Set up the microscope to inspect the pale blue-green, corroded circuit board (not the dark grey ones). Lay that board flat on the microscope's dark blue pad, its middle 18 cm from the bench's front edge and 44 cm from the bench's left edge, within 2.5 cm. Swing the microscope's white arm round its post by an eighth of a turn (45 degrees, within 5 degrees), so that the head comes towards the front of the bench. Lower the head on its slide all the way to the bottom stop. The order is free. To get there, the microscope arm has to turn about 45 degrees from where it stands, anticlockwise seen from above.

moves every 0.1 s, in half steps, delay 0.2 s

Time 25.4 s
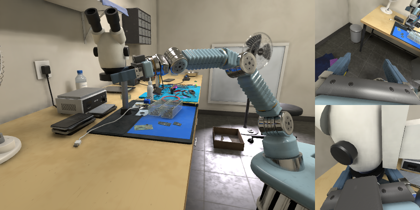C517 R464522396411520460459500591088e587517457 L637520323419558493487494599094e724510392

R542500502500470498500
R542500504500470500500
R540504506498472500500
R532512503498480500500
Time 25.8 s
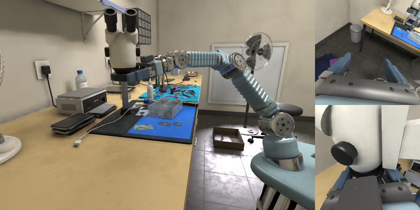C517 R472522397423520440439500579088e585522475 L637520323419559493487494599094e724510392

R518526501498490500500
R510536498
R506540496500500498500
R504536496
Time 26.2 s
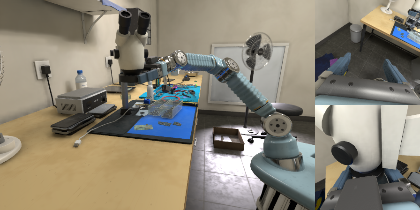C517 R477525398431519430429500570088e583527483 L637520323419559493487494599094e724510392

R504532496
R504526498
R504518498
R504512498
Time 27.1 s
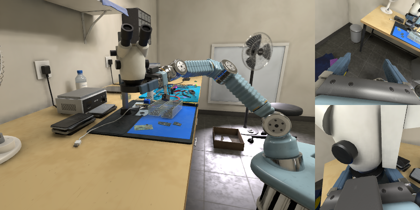C517 R477532398432518429428500569088e583529485 L637520323419559493487494599094e724510392

hold
R504496504
R508492506
R517488517
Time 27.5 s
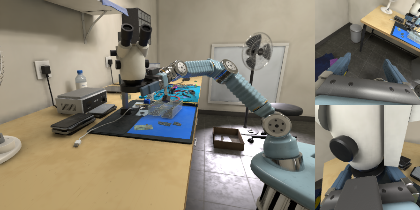C517 R478533398432519430428500570094e583528485 L637520323419559493487494599094e724510392

R529484529
R542480544
R554476553500502500500
R558472551500506500500
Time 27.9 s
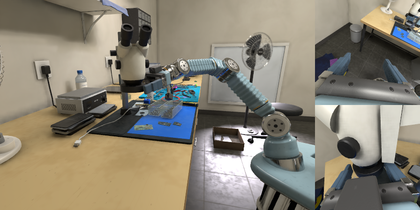C517 R482531402431519430429501570094e589525490 L637520323419559493487494599094e724510392

R560470547500512500500
R558470541500514500500
R547476530500512500500
R533482522500508500500
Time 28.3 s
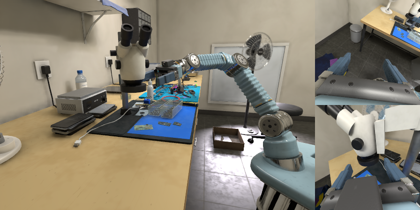C517 R494526413427519435433501575094e606517495 L637520323419559493487494599094e724510392

R520488511500504500500
hold
hold
hold
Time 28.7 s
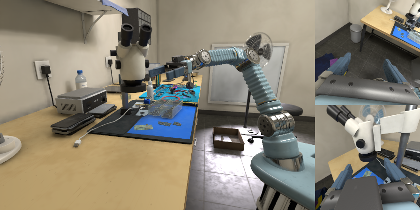C517 R500523417424520438437501578094e613514494 L637520323419559493487494599094e724510392

hold
hold
hold
hold
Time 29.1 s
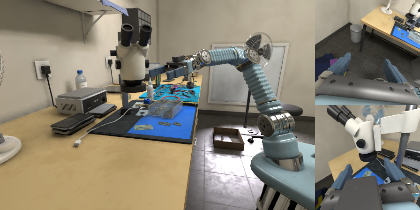C517 R500523417424520438437501578094e613514495 L637520323419559493487494599094e724510392

hold
hold
hold
hold
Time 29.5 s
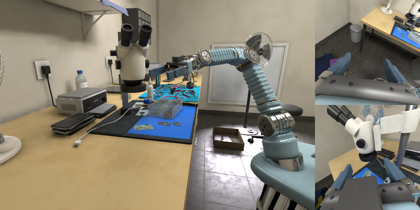C517 R500523417424520438437501578094e613514495 L637520323419559493487494599094e724510392

hold
R502496500
done
